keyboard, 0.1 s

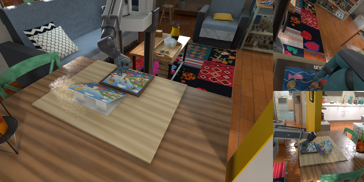R -83 553 905, -4 100 0, 87 3 50, 0, tips 15 37 123, 18 64 123, 6 36 87, -9 31 78, -19 32 70. Base. Camera 596, 0 63 78, 100 0 0

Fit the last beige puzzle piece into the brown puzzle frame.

> z2 thumb 0 -3 -1 index -1 3 0
